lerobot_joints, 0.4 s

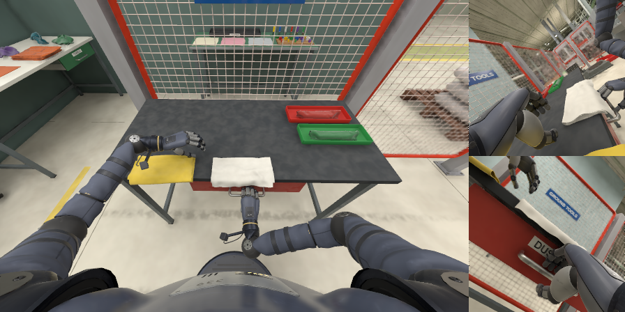R joints 32 21 -110 88 -57 -94 119, 431 -47 746, 76 0 -64, 64 0 76, 36, tips 15 21 125, 21 72 126, 4 72 125, -12 73 122, -27 75 110. L joints 28 40 -28 84 117 -62 -77, 543 153 926, 15 -60 -79, -19 76 -62, 40, tips 15 -19 124, 21 -74 125, 4 -74 125, -12 -75 122, -28 -77 109. Torso joints 727. Base. Head 0 52. Camera 125 0 1431, 62 0 -79, 0 -100 0
{"right_j1.pos": 32.4, "right_j2.pos": 20.7, "right_j3.pos": -109.8, "right_j4.pos": 88.5, "right_j5.pos": -56.8, "right_j6.pos": -94.0, "right_j7.pos": 119.3, "right_grip.pos": 37, "right_thumb_x.pos": 14.9, "right_thumb_y.pos": 21.4, "right_thumb_z.pos": 124.6, "right_index_x.pos": 21.0, "right_index_y.pos": 72.0, "right_index_z.pos": 125.6, "right_middle_x.pos": 4.2, "right_middle_y.pos": 72.3, "right_middle_z.pos": 125.5, "right_ring_x.pos": -12.4, "right_ring_y.pos": 73.4, "right_ring_z.pos": 121.9, "right_little_x.pos": -27.4, "right_little_y.pos": 74.7, "right_little_z.pos": 109.6, "left_j1.pos": 27.9, "left_j2.pos": 39.6, "left_j3.pos": -27.8, "left_j4.pos": 83.5, "left_j5.pos": 116.8, "left_j6.pos": -61.9, "left_j7.pos": -76.9, "left_grip.pos": 42, "left_thumb_x.pos": 15.1, "left_thumb_y.pos": -19.4, "left_thumb_z.pos": 124.3, "left_index_x.pos": 21.1, "left_index_y.pos": -74.3, "left_index_z.pos": 125.3, "left_middle_x.pos": 3.7, "left_middle_y.pos": -74.2, "left_middle_z.pos": 125.2, "left_ring_x.pos": -12.5, "left_ring_y.pos": -74.6, "left_ring_z.pos": 122.0, "left_little_x.pos": -27.9, "left_little_y.pos": -77.5, "left_little_z.pos": 108.9, "t1.pos": 727.0, "forward.pos": 0.0, "left.pos": 0.0, "turn_left.pos": 0.0, "pan.pos": 0.0, "tilt.pos": 51.9}

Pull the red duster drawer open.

{"right_j1.pos": 32.5, "right_j2.pos": 20.8, "right_j3.pos": -109.8, "right_j4.pos": 88.6, "right_j5.pos": -56.8, "right_j6.pos": -94.0, "right_j7.pos": 119.2, "right_grip.pos": 24, "right_thumb_x.pos": 14.9, "right_thumb_y.pos": 27.4, "right_thumb_z.pos": 124.6, "right_index_x.pos": 21.0, "right_index_y.pos": 65.1, "right_index_z.pos": 125.7, "right_middle_x.pos": 4.2, "right_middle_y.pos": 67.2, "right_middle_z.pos": 125.5, "right_ring_x.pos": -12.4, "right_ring_y.pos": 66.4, "right_ring_z.pos": 121.9, "right_little_x.pos": -27.4, "right_little_y.pos": 70.7, "right_little_z.pos": 109.6, "left_j1.pos": 27.9, "left_j2.pos": 39.6, "left_j3.pos": -27.8, "left_j4.pos": 83.5, "left_j5.pos": 116.8, "left_j6.pos": -61.9, "left_j7.pos": -76.9, "left_grip.pos": 42, "left_thumb_x.pos": 15.3, "left_thumb_y.pos": -19.8, "left_thumb_z.pos": 124.5, "left_index_x.pos": 21.1, "left_index_y.pos": -73.5, "left_index_z.pos": 125.3, "left_middle_x.pos": 3.7, "left_middle_y.pos": -73.9, "left_middle_z.pos": 125.4, "left_ring_x.pos": -12.5, "left_ring_y.pos": -74.4, "left_ring_z.pos": 122.0, "left_little_x.pos": -27.8, "left_little_y.pos": -77.7, "left_little_z.pos": 109.0, "t1.pos": 727.0, "forward.pos": 0.0, "left.pos": 0.0, "turn_left.pos": 0.0, "pan.pos": 0.0, "tilt.pos": 51.9}
